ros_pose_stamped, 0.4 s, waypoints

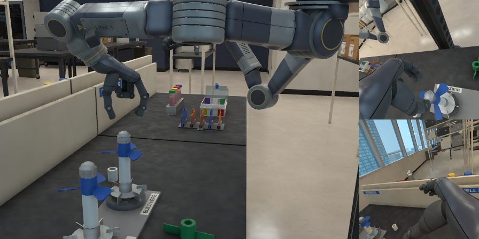R 536 -88 366, -2 85 -52, 94 19 27, 96, tips 15 -12 123, 21 106 124, 4 106 125, -13 107 122, -28 104 102. L 462 377 242, -5 1 -100, 60 80 -2, 50, tips 16 -14 124, 24 -79 125, 6 -79 125, -10 -40 66, -22 -39 59. Base. Camera 15 1046 438, 40 -88 -26, -91 -42 1
right_pose: {position: {x: 0.5356, y: -0.0880, z: 0.3658}, orientation: {x: -0.499, y: -0.716, z: -0.393, w: 0.290}}
right_gripper: {position: 0.0960}
right_thumb: {thumb_x: 0.0149, thumb_y: -0.0120, thumb_z: 0.1231}
right_index: {index_x: 0.0211, index_y: 0.1056, index_z: 0.1242}
right_middle: {middle_x: 0.0039, middle_y: 0.1063, middle_z: 0.1253}
right_ring: {ring_x: -0.0126, ring_y: 0.1067, ring_z: 0.1216}
right_little: {little_x: -0.0281, little_y: 0.1044, little_z: 0.1022}
left_pose: {position: {x: 0.4621, y: 0.3771, z: 0.2425}, orientation: {x: -0.318, y: -0.948, z: 0.001, w: 0.024}}
left_gripper: {position: 0.0501}
left_thumb: {thumb_x: 0.0156, thumb_y: -0.0139, thumb_z: 0.1241}
left_index: {index_x: 0.0238, index_y: -0.0788, index_z: 0.1251}
left_middle: {middle_x: 0.0063, middle_y: -0.0791, middle_z: 0.1254}
left_ring: {ring_x: -0.0098, ring_y: -0.0400, ring_z: 0.0659}
left_little: {little_x: -0.0216, little_y: -0.0388, little_z: 0.0594}
base: {forward: 0.0000, left: 0.0000, turn_left: 0.000}

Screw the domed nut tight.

right_pose: {position: {x: 0.5354, y: -0.0879, z: 0.3653}, orientation: {x: -0.498, y: -0.716, z: -0.393, w: 0.291}}
left_pose: {position: {x: 0.4251, y: 0.3911, z: 0.2804}, orientation: {x: -0.185, y: -0.979, z: 0.005, w: 0.089}}
left_thumb: {thumb_x: 0.0162, thumb_y: -0.0133, thumb_z: 0.1240}
left_index: {index_x: 0.0234, index_y: -0.0785, index_z: 0.1251}
left_middle: {middle_x: 0.0064, middle_y: -0.0793, middle_z: 0.1255}
left_ring: {ring_x: -0.0098, ring_y: -0.0401, ring_z: 0.0656}
left_little: {little_x: -0.0214, little_y: -0.0387, little_z: 0.0594}
